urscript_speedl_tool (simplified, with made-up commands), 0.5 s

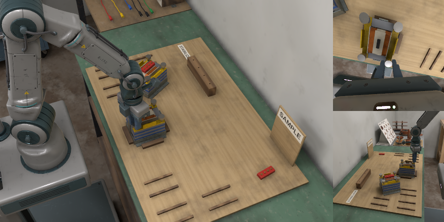R -110 1020 832, 0 100 0, 65 0 -76, 20. Base. Camera 1138, 0 76 66, 100 1 0

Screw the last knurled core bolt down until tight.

speedl(in_tool([0.001, -0.001, 0.000, -0.01, 0.00, -1.77]), a=5)
rq_move(173)
set_base([0.000, 0.000, 0.000])
